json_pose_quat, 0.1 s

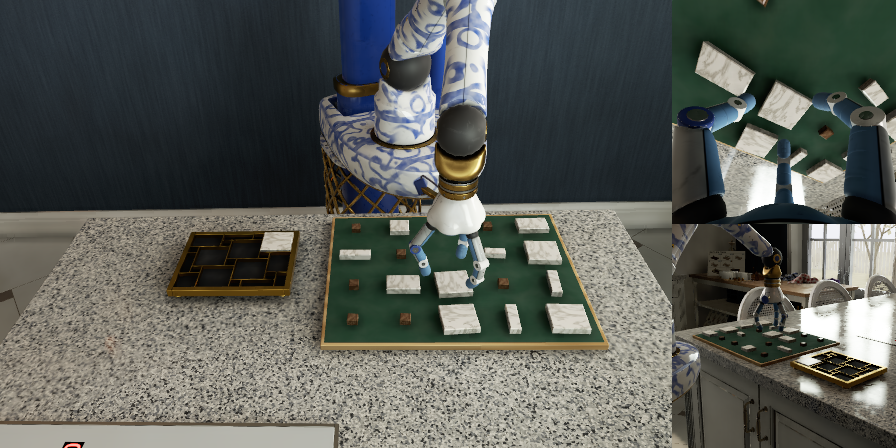R 535 -130 55, 1 1 -100, 30 95 1, 73, tips 0 -45 146, 39 22 146, -39 22 146. Base. Camera 1227 -547 694, -79 25 -56, 33 94 -5
{"arm": {"position": [0.535, -0.130, 0.055], "rotation": [0.002, 0.151, 0.989, 0.003], "gripper": 0.073, "thumb": [0.000, -0.045, 0.146], "index": [0.039, 0.022, 0.146], "middle": [-0.039, 0.022, 0.146]}, "base": [0.000, 0.000, 0.000]}

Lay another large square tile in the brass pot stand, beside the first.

{"arm": {"position": [0.538, -0.127, 0.051], "rotation": [0.004, 0.151, 0.989, 0.005], "middle": [-0.038, 0.022, 0.146]}}
